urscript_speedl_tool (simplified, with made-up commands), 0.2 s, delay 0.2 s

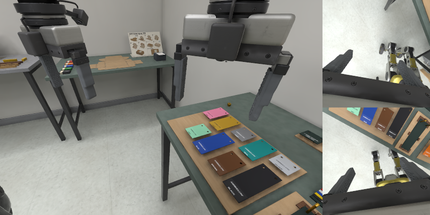R 87 120 200, 0 100 0, 88 0 -48, 110. L -203 136 291, 0 100 0, 88 0 -48, 110. Base. Head 29 33. Camera 401, 0 55 83, 100 0 0

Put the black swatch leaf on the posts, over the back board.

right: speedl(in_tool([0.000, 0.000, 0.000, 0.00, 0.00, 0.00]), a=5)
right: rq_move(0)
left: speedl(in_tool([0.000, 0.000, 0.000, 0.00, 0.00, 0.00]), a=5)
left: rq_move(0)
set_base([0.074, 0.000, 0.00])
set_head([0.00, 0.00])
